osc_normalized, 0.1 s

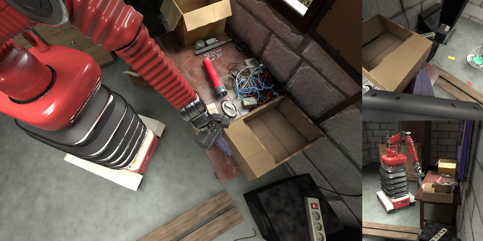R 755 57 110, 59 -14 -80, -24 -97 -1, 0. Camera 696 -145 791, -22 36 -91, 93 36 -9

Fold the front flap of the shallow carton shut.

[0.038, 0.009, -0.063, -0.004, -0.001, 0.030, 0.99]
